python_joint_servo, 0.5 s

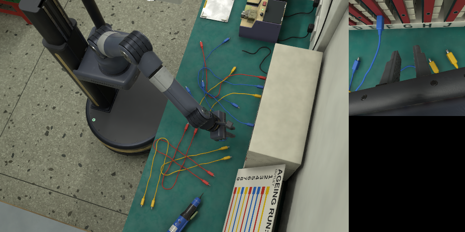R joints 27 54 63 38 41 -67, 688 -218 845, 56 16 -81, 27 -96 0, 24. Torso joints 418. Base. Camera 754 -693 2248, -21 32 -92, 95 30 -11
arm.servo_j([0.469, 0.948, 1.107, 0.657, 0.708, -1.165])
arm.gripper.move(0.024)
torso.move(0.418)
base.move(0.000, 0.000, 0.000)

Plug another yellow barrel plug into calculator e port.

arm.servo_j([0.627, 1.085, 0.971, 0.764, 0.956, -1.572])
